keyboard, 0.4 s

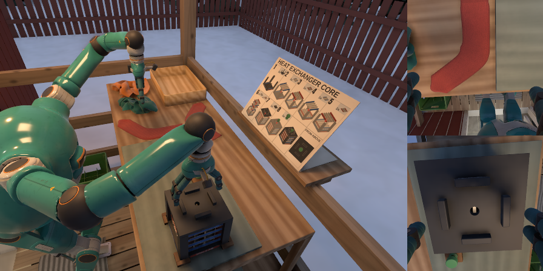R 6 557 444, 0 100 0, -93 0 -36, 119, tips 0 -70 145, 12 67 147, -12 67 147. L -263 526 981, 0 100 0, 26 0 -96, 126, tips 0 75 145, 12 -74 147, -12 -74 147. Camera 770, 3 61 79, 100 -4 0

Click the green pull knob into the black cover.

R> d1 w4 x19 thumb 0 14 0 index 0 -11 0 middle 0 -12 0
